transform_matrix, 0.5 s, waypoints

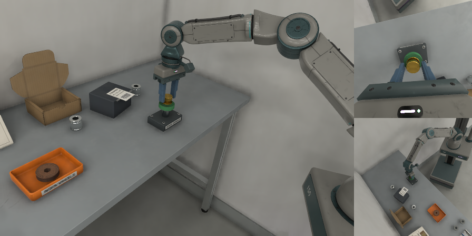R 661 -270 109, 0 0 -100, 51 86 0, 45. Camera 484 561 575, 13 -83 -54, -97 -23 12
matrix: -0.860 0.510 -0.005 0.661 0.510 0.860 -0.003 -0.270 0.003 -0.005 -1.000 0.109; gripper: 0.045

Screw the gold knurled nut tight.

matrix: -0.852 -0.524 -0.007 0.661 -0.524 0.852 0.000 -0.270 0.006 0.004 -1.000 0.108
